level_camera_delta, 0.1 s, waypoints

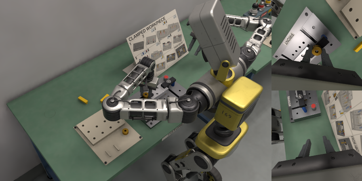R 337 1035 1265, -38 86 -33, -65 0 76, 41. L 58 1077 965, 0 100 0, -94 0 33, 30. Base. Camera 1185, 0 74 68, 100 -1 0

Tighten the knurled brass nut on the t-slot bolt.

R500500500500501500500 L500500500500502500470 B501500500
